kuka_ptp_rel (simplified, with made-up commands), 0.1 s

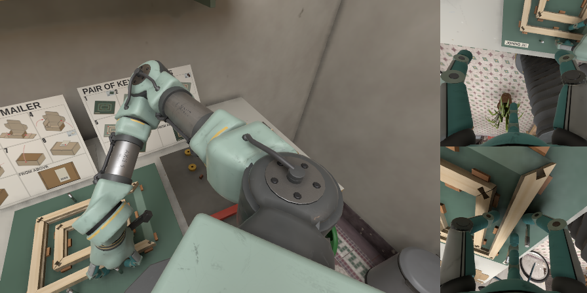R joints 91 33 -123 135 -151 77 135, 370 -125 40, 21 10 -97, -70 71 -8, 45, tips 0 -35 146, 22 13 145, -25 16 146. L joints 108 27 -93 108 -109 110 -45, 444 86 279, 0 0 -100, 0 -100 0, 142, tips 0 82 147, 71 -41 147, -71 -41 147. Torso joints 439. Base. Head -65 44. Camera 61 -75 618, 30 -65 -70, -91 -42 0

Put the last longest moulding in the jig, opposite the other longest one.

R: PTP_REL {A1 1.31, A2 0.22, A3 0.73, A4 0.86, A5 1.50, A6 0.51, A7 -0.41}
R: GRIP(46.8)
R: SET_index({index_x 1.1, index_y 0.2, index_z 0.1})
